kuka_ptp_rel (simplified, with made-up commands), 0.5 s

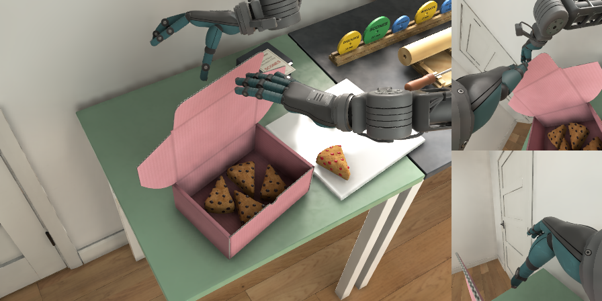R joints -11 18 -1 129 -49 -80 97, 470 -439 344, 65 -35 -67, -1 -89 46, 96, tips 15 -14 122, 21 106 124, 4 106 125, -13 107 122. L joints 57 8 -72 71 107 -40 -62, 506 -210 299, 2 -50 -86, 7 86 -50, 30, tips 55 -104 74, 26 -144 96, 5 -153 102, -18 -145 97. Torso joints 548. Base. Camera 1126 -41 1009, -56 -26 -79, -41 91 -1

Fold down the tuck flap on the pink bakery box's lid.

R: PTP_REL {A1 -14.16, A2 -3.65, A3 -7.77, A4 5.40, A5 -11.97, A6 -7.58, A7 10.69}
L: PTP_REL {A1 -2.19, A2 -6.52, A3 -0.40, A4 -7.93, A5 0.00, A6 1.27, A7 -4.52}
L: GRIP(29.7)
